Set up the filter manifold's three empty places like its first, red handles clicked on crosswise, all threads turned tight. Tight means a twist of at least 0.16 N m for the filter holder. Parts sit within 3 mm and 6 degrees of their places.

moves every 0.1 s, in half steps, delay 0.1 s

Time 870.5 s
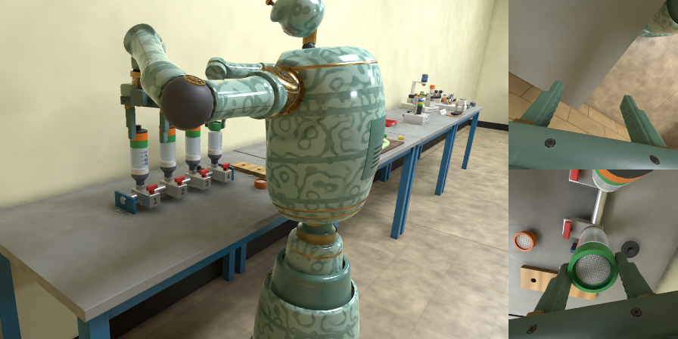C518 R466583631500600500402500519055e530530666 L441561482500600500597500474074e475528423

R501510502
R501510502
R502506499
R502506499
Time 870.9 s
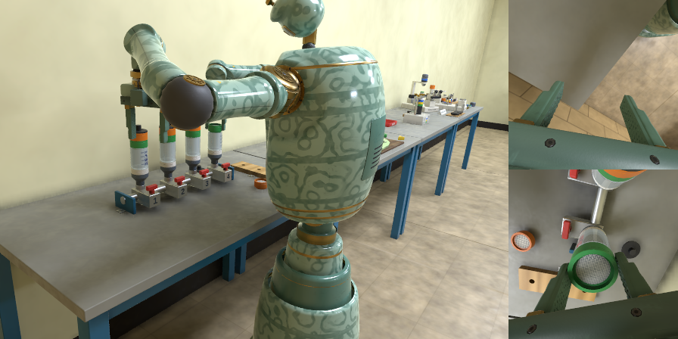C518 R466585632500600500402500519055e530531666 L441561482500600500597500474074e475528423

R502506499
R502510499
R500498500
hold
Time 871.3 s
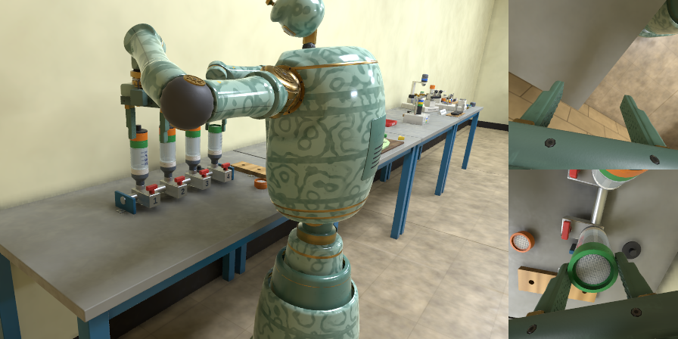C518 R466585631500600500402500519055e530532666 L441561482500600500597500474074e475528423

hold
R502500499
hold
hold
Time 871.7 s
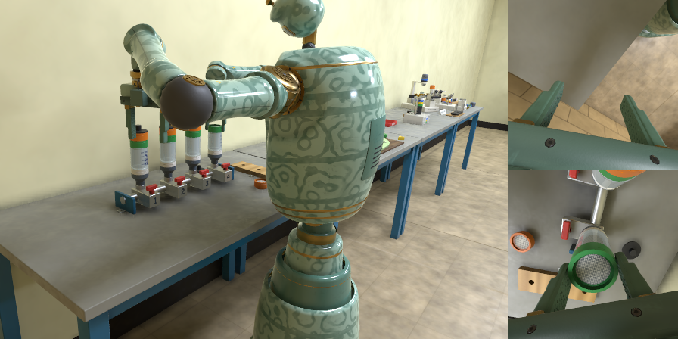C518 R466585631500600500402500519055e530532666 L441561482500600500597500474074e475528423

R502500499500500500515
hold
hold
R501498502
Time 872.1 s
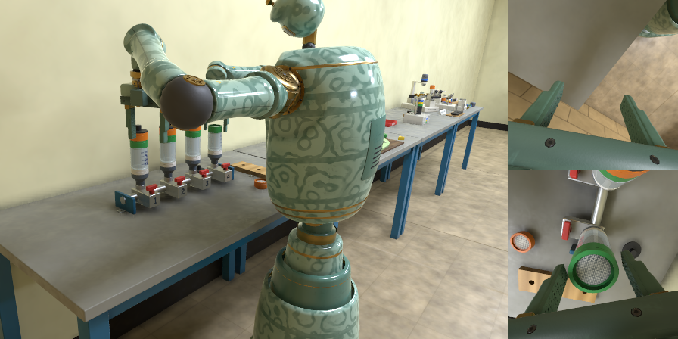C518 R466585631500600500402500519070e530532666 L441561482500600500597500474074e475528423

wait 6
R500498500
hold
hold
R504464499
